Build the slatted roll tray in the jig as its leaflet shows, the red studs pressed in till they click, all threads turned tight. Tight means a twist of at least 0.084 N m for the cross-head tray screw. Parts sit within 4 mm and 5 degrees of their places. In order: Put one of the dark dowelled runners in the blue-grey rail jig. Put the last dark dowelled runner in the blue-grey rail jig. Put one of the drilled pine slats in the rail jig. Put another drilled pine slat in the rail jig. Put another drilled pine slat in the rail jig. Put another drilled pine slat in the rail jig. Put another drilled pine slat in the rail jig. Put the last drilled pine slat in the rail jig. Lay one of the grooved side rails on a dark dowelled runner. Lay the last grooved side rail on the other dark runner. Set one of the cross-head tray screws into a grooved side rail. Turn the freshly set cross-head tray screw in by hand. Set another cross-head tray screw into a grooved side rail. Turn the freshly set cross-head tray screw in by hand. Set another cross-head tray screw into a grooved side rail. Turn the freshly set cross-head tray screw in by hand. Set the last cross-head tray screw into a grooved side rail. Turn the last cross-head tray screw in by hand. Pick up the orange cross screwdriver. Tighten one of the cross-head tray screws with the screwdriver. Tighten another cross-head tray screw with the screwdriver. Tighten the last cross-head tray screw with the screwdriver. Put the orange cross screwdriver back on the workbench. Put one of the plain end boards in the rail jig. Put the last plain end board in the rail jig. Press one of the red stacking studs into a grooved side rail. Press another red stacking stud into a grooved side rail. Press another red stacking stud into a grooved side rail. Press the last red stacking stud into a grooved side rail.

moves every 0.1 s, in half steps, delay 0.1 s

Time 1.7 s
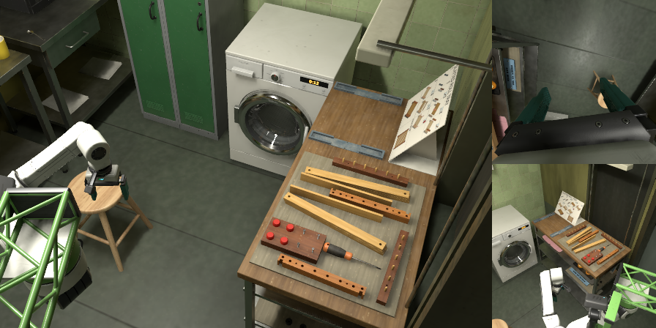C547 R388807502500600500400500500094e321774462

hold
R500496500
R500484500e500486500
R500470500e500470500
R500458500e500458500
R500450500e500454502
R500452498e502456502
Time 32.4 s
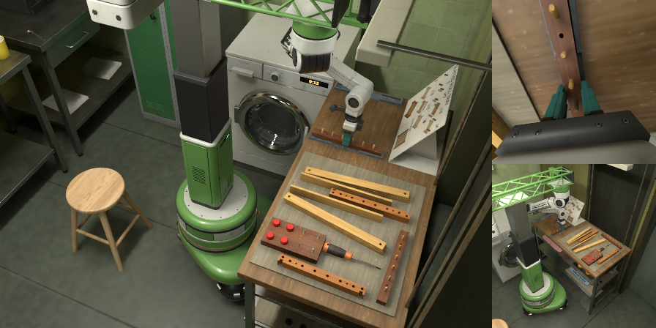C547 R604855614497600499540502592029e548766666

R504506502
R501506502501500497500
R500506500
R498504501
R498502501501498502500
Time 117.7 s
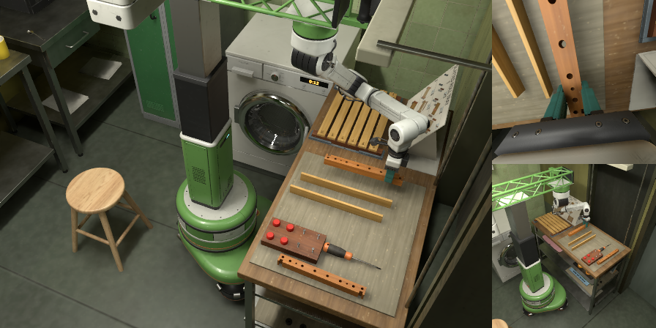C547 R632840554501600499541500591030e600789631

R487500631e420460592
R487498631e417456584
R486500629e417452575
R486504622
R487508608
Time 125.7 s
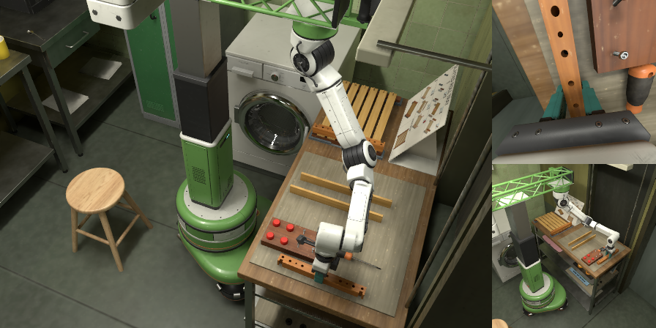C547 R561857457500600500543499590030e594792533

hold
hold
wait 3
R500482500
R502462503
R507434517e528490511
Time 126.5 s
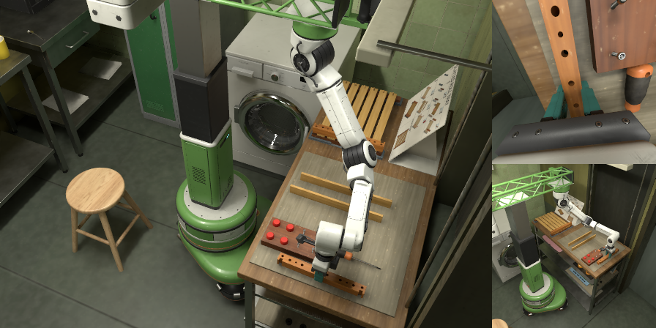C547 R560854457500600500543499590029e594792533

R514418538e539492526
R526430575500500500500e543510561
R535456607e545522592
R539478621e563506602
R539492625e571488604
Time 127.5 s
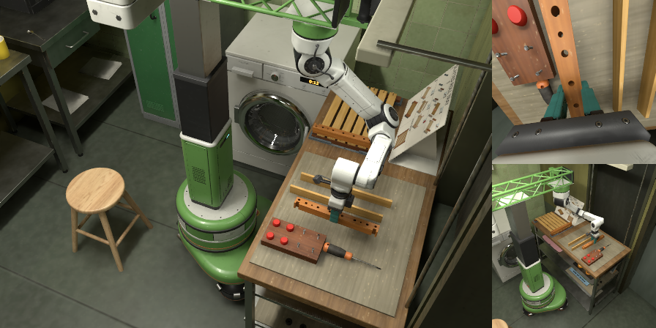C547 R578839508500600499543501590029e621788575

R541500627e518460640
R542500629503498501500e510448643
R541498627e501438646
R540498623e483434645
R538500619e467434640
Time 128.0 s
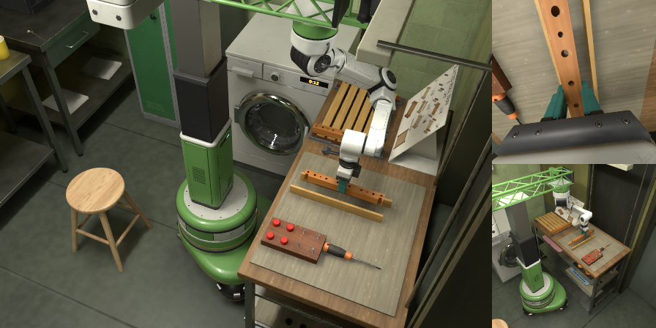C547 R589839541500600500542500591029e624777612

R538500619
R540498623
R542498626500498500500
R542498626
R541498624
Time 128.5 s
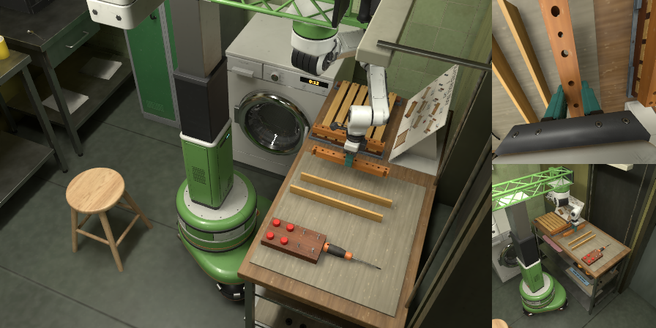C547 R599839573500600500542500591029e612755647

R541498624e409414582
R542498626e405424568
R541498627e419424548
R542498626e416444538
R542498626e405470536
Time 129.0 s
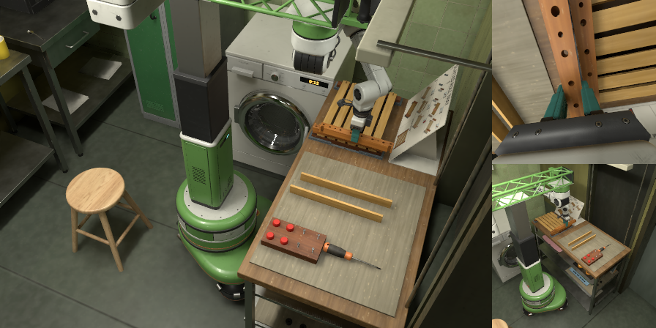C547 R610839606500600500541500591029e591732667

R541500624500498500500e400496531
R541500624
R541500624e434504514
R542498626e442518509
R539500625
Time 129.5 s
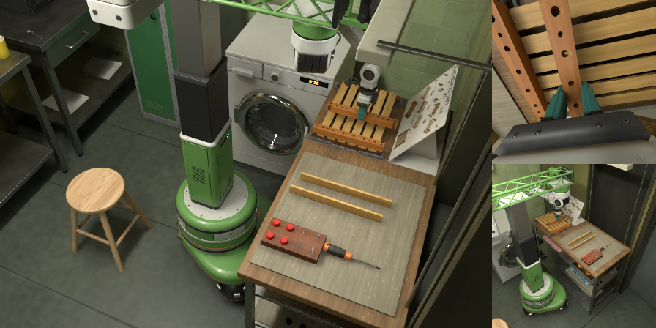C547 R622839639500600500540501591029e569728674

R541498624
R541496624
R541500624e508520498
R542500626e516524495
R543502623502500499500e525532492
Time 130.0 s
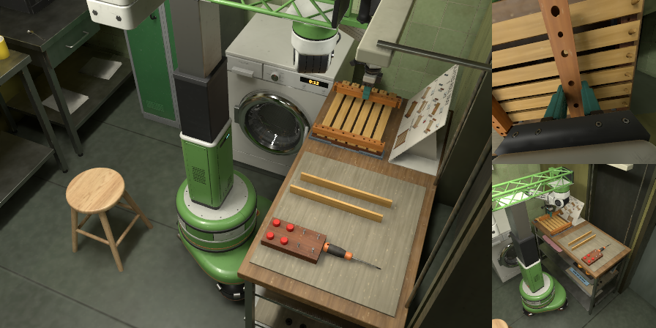C547 R633839673500600499541501591029e564733675

R540508618e535540489
R536516609e546546484
R526524575e544542483
R514528538e531532486
R505520513
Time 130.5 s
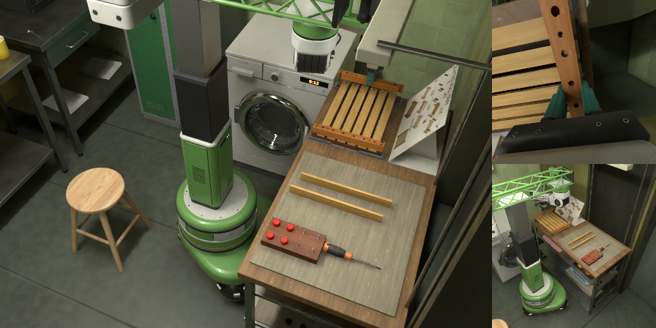C547 R641843699500600499540501592029e573744671

R501508502
hold
hold
hold
R503504498
R505508497
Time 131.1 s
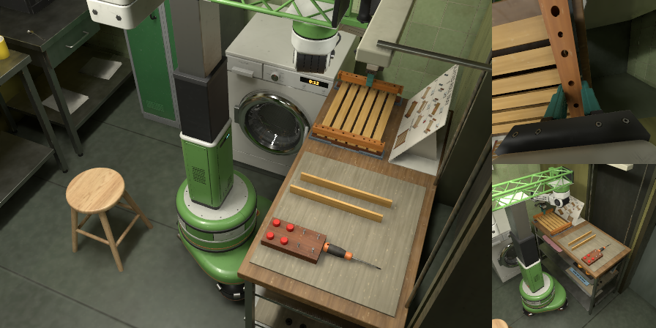C547 R641845700500600500540500591029e575746670

R504514495
R501516497
R500518500
R500516500
R500510500
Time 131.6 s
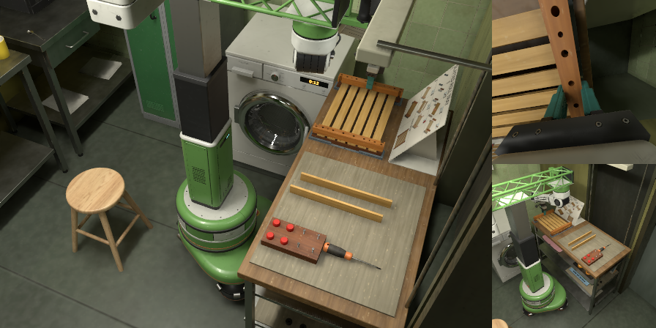C547 R642849699500600500540500591029e577750669

hold
hold
R500502500500498500513
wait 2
R499502498500500500500
hold
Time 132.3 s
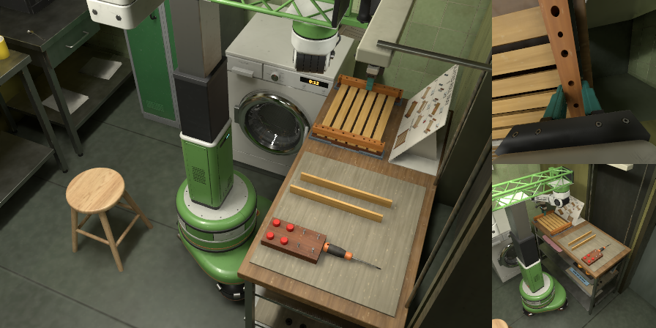C547 R642850699500600500540500592035e577751668

hold
R500496500
R500482500
R499468498500500500478
R492458486
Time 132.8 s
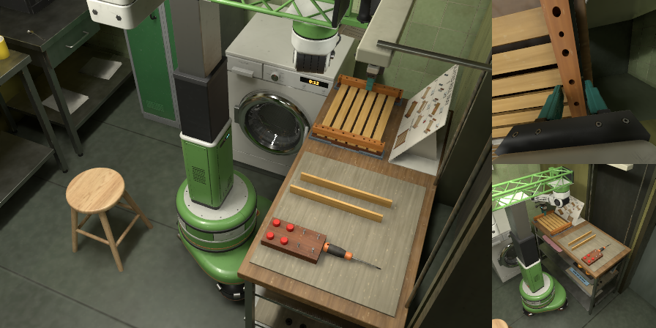C547 R642848699500600500540500592042e577750669

R484456465500502500500e467452519
R469468432500506500500e454446520
R455484401498508501500e447452517
R448494384498510501500e454462513
R446498381498514501500e461464509
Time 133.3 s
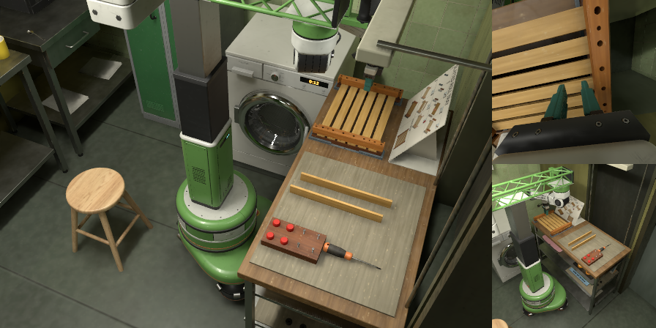C547 R635840683500600500544500590024e567738673

R446500381498518501500e475472505
R447500380498520501500e481474504
R449500379498524501500e492482502
R450500381500526500500e504490500
R452500380500526500500e513496499
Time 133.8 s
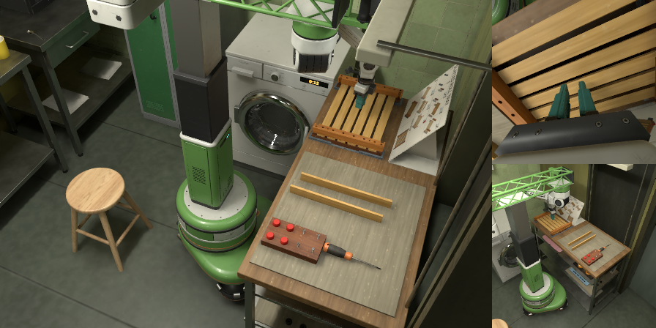C547 R621840651500600500559500580020e561730675

R454500379498526501500e524504497
R454500379498526501500e530514496
R454502379498526501500e542526492
R455500378500526500500e551538488
R458500378500528500500e560552480
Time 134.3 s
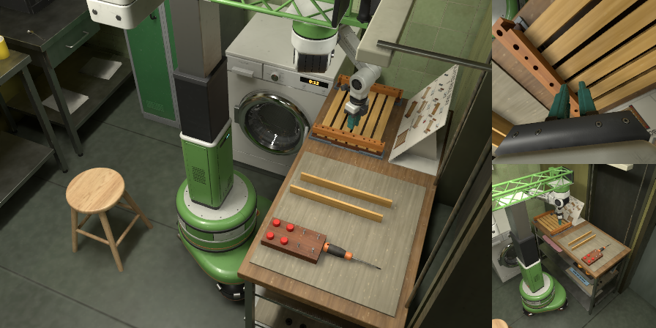C547 R608841619500600500577500564020e567733674

R460500377500530500500e571560474
R462500376501530502500e581574464
R462500376501530502500
R460500377500528500500
R455500380500528500500
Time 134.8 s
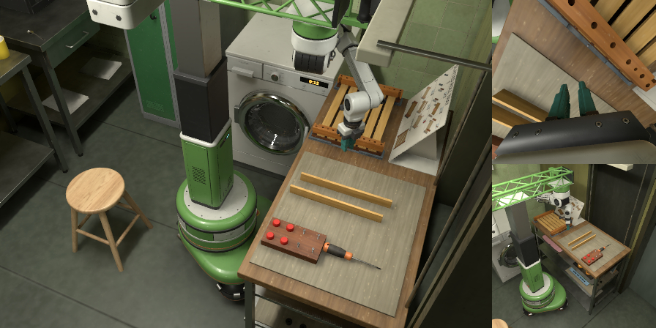C547 R598841587500600500591500541020e586750666

R452500380500528500500
R448500382500528500500
R446500381498528501500
R445500384500526500500e542598366
R442500386500526500500e525596357
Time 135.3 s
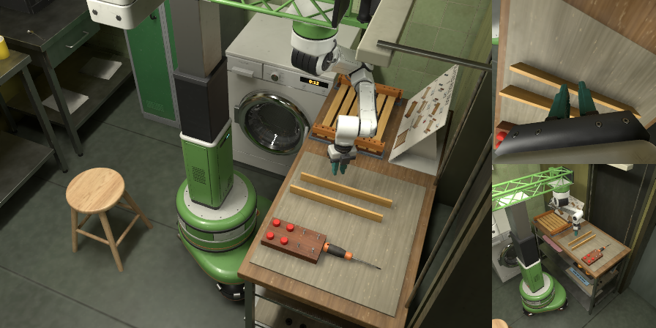C547 R585841556500600500599500517020e607775639

R439500385500524500500e509586355
R437500386500524500500e495576354
R435500387500522500500e478568357
R435500390500520500500e463562364
R435500390497518499500e448554373
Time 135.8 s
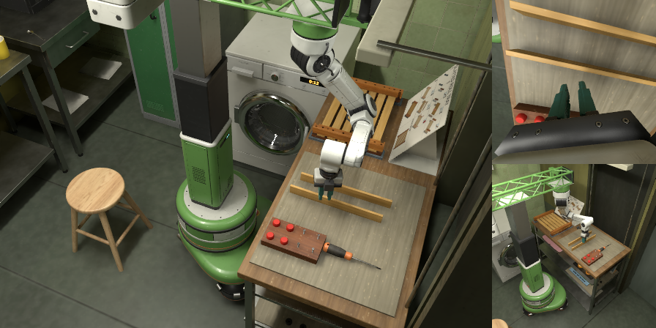C547 R568841525500600501600500495020e608798600

R433500391497514499500
R436504396497510499500
R443510408499508498500
R461516435e476502435
R479520464497502499500e507490461
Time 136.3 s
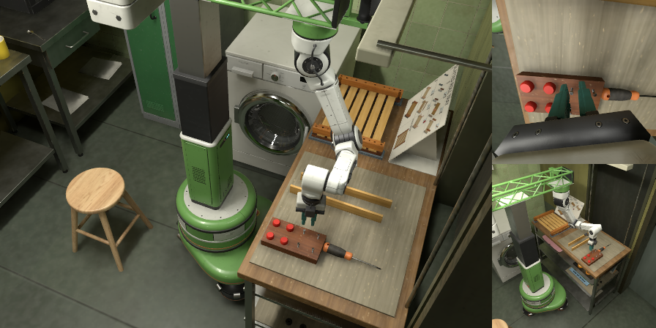C547 R551842500500600501599500484020e592809570

R494512482e517490485
hold
hold
hold
hold
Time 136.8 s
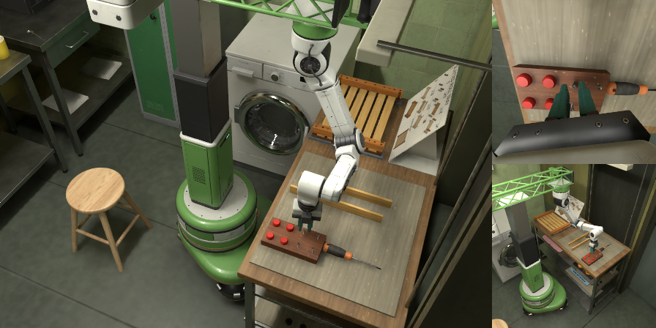C547 R550845497500600500599500484020e593807564

R502500499
hold
R502500499
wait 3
R498504501e507496500
R499508503e513492499
R499508503e517492497
